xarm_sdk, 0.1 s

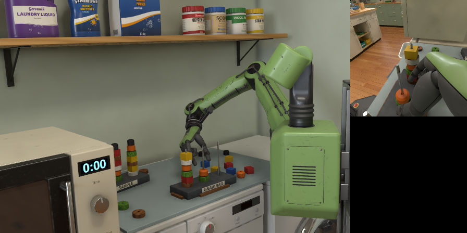R 388 -260 112, -50 30 -81, 53 85 -1, 35, tips 15 12 124, 15 81 125, 6 43 72, -10 41 64. Base. Camera 82 1069 508, 28 -94 -17, -96 -28 -5
arm.set_servo_cartesian([387.6, -260.0, 112.5, -179.3, -35.8, 147.8])
arm.set_gripper_position(312)
arm.move_thumb(14.9, 12.0, 124.5)
arm.move_index(14.8, 81.4, 125.2)
arm.move_middle(6.4, 43.2, 71.9)
arm.move_ring(-9.9, 40.5, 63.9)
base.move(0.0, 0.0, 0.0)

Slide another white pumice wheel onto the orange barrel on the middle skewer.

arm.set_servo_cartesian([394.3, -296.2, 109.2, -178.6, -34.9, 155.4])
arm.set_gripper_position(311)
arm.move_thumb(14.9, 12.6, 124.7)
arm.move_index(14.8, 81.8, 125.2)
arm.move_middle(6.4, 43.9, 73.7)
arm.move_ring(-9.9, 40.5, 65.9)
